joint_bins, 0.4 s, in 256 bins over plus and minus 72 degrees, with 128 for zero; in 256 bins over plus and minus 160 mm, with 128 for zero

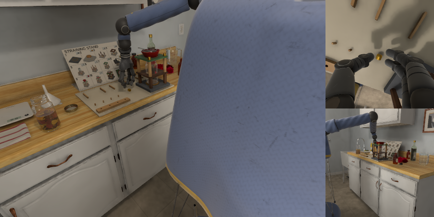R joints 110 27 -118 95 -67 11 -135, 848 -125 977, 11 2 -99, 38 -92 3, 30, tips 0 -27 177, 15 25 178, -15 26 178. Torso joints 695. Base. Camera -110 419 1426, 64 -57 -52, -68 -73 -2

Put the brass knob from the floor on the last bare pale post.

128 127 128 127 127 129 127 50 128 128 128 128 128 128 128 128 128 128 128 128 128
